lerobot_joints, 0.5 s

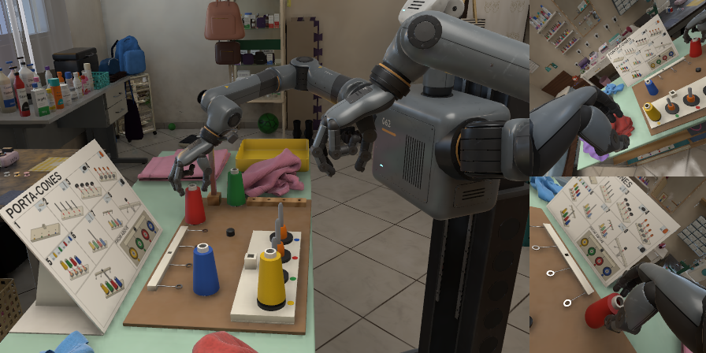R joints 51 96 -53 107 -102 50 -146, 562 -318 112, 2 1 -100, 100 -2 2, 46, tips 16 16 123, 26 78 125, 6 78 125, -13 40 66. L joints 97 117 -60 127 -67 75 -156, 391 218 341, 0 0 -100, -97 24 0, 34, tips 17 -21 124, 26 -72 124, 6 -73 125, -13 -40 66. Torso joints 559. Camera 749 888 623, -29 -88 -37, -95 32 -3
{"right_j1.pos": 50.9, "right_j2.pos": 96.2, "right_j3.pos": -52.6, "right_j4.pos": 106.6, "right_j5.pos": -101.5, "right_j6.pos": 50.0, "right_j7.pos": -145.7, "right_grip.pos": 47, "right_thumb_x.pos": 16.5, "right_thumb_y.pos": 15.5, "right_thumb_z.pos": 123.5, "right_index_x.pos": 26.3, "right_index_y.pos": 77.6, "right_index_z.pos": 125.0, "right_middle_x.pos": 5.6, "right_middle_y.pos": 77.5, "right_middle_z.pos": 124.6, "right_ring_x.pos": -13.1, "right_ring_y.pos": 40.2, "right_ring_z.pos": 66.4, "left_j1.pos": 96.7, "left_j2.pos": 117.0, "left_j3.pos": -60.3, "left_j4.pos": 126.6, "left_j5.pos": -67.0, "left_j6.pos": 75.2, "left_j7.pos": -155.8, "left_grip.pos": 36, "left_thumb_x.pos": 16.6, "left_thumb_y.pos": -21.4, "left_thumb_z.pos": 123.5, "left_index_x.pos": 25.8, "left_index_y.pos": -71.8, "left_index_z.pos": 124.4, "left_middle_x.pos": 5.6, "left_middle_y.pos": -72.6, "left_middle_z.pos": 125.1, "left_ring_x.pos": -13.1, "left_ring_y.pos": -40.1, "left_ring_z.pos": 66.3, "t1.pos": 559.4}

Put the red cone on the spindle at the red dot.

{"right_j1.pos": 49.8, "right_j2.pos": 95.7, "right_j3.pos": -53.3, "right_j4.pos": 106.7, "right_j5.pos": -103.2, "right_j6.pos": 48.6, "right_j7.pos": -144.7, "right_grip.pos": 23, "right_thumb_x.pos": 17.2, "right_thumb_y.pos": 29.9, "right_thumb_z.pos": 121.7, "right_index_x.pos": 25.8, "right_index_y.pos": 67.4, "right_index_z.pos": 123.1, "right_middle_x.pos": 5.6, "right_middle_y.pos": 68.2, "right_middle_z.pos": 122.8, "right_ring_x.pos": -13.1, "right_ring_y.pos": 40.2, "right_ring_z.pos": 64.4, "left_j1.pos": 96.7, "left_j2.pos": 116.9, "left_j3.pos": -60.3, "left_j4.pos": 126.6, "left_j5.pos": -67.1, "left_j6.pos": 75.2, "left_j7.pos": -155.8, "left_grip.pos": 36, "left_thumb_x.pos": 16.7, "left_thumb_y.pos": -21.3, "left_thumb_z.pos": 123.5, "left_index_x.pos": 26.2, "left_index_y.pos": -71.8, "left_index_z.pos": 124.4, "left_middle_x.pos": 5.6, "left_middle_y.pos": -72.7, "left_middle_z.pos": 125.1, "left_ring_x.pos": -13.3, "left_ring_y.pos": -40.5, "left_ring_z.pos": 66.0, "t1.pos": 559.4}
